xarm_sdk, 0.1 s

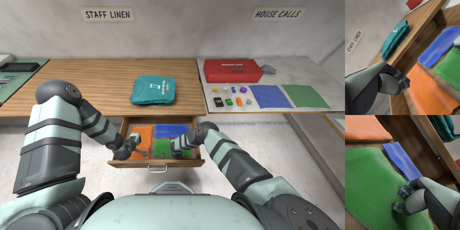R 431 -8 659, -3 0 -100, 100 2 -3, 22, tips 13 22 105, 18 56 105, 4 56 105, -10 57 102. L 398 201 844, 9 0 -100, -100 -1 -9, 0, tips 12 -36 104, 18 -43 106, 3 -41 105, -10 -42 102. Base. Head 0 55. Camera 126 1 1517, 57 0 -82, 0 -100 0
right.set_servo_cartesian([430.6, -8.1, 659.2, -178.1, -0.1, 90.9])
right.set_gripper_position(227)
right.move_thumb(12.6, 21.9, 104.7)
right.move_index(17.6, 56.1, 104.9)
right.move_middle(3.7, 56.0, 104.8)
right.move_ring(-10.5, 56.6, 101.9)
left.set_servo_cartesian([397.5, 201.3, 844.1, -174.6, 0.0, -89.6])
left.set_gripper_position(0)
left.move_thumb(12.1, -35.9, 103.6)
left.move_index(18.5, -42.8, 105.5)
left.move_middle(3.2, -41.2, 104.8)
left.move_ring(-10.4, -42.3, 102.4)
base.move(0.0, 0.0, 0.0)
head.move(0.0, 54.9)

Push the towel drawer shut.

right.set_servo_cartesian([429.3, -8.4, 659.5, -177.7, -0.2, 90.9])
right.set_gripper_position(271)
right.move_thumb(11.8, 20.7, 103.6)
right.move_index(17.6, 59.0, 104.9)
right.move_middle(4.3, 59.1, 105.7)
right.move_ring(-10.5, 59.6, 101.9)
left.set_servo_cartesian([397.8, 201.4, 844.2, -174.6, 0.0, -89.6])
left.move_thumb(12.9, -39.2, 102.9)
left.move_index(17.6, -40.0, 104.5)
left.move_middle(3.6, -40.5, 104.7)
left.move_ring(-10.4, -42.2, 102.4)
base.move(0.0, 0.2, 0.0)
head.move(0.0, 54.8)
